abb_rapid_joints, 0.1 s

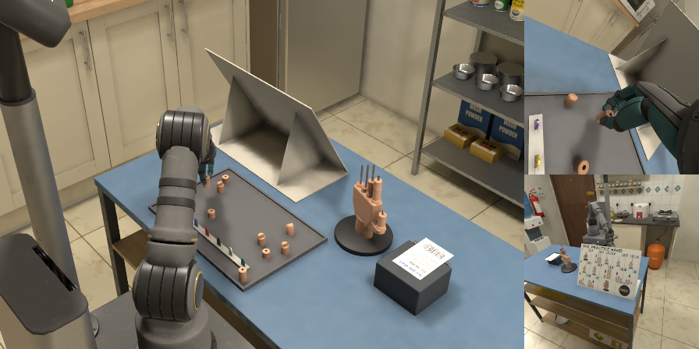R joints -41 38 9 92 -39 16 42, 431 411 76, 0 0 -100, 78 63 0, 10, tips 12 29 105, 21 50 105, 5 53 105. Torso joints 575. Base. Camera -356 -737 1111, 52 61 -59, 76 -65 0
MoveAbsJ [-41.3,38.5,9.0,92.4,-39.0,15.9,42.2], vmax, fine, tool0;
g_MoveTo 9.8;
Set_thumb [12.4,28.9,104.7];
Set_index [20.5,49.6,105.1];
Set_middle [5.0,52.9,105.3];
Set_torso [574.9];
Set_base [0.0,0.0,0.0];

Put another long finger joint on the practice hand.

MoveAbsJ [-37.4,32.9,10.3,94.7,-36.4,19.6,41.0], vmax, fine, tool0;
g_MoveTo 0.0;
Set_thumb [13.3,37.7,101.8];
Set_index [19.5,45.0,103.5];
Set_middle [4.8,47.9,103.5];
Set_base [0.1,0.0,0.0];
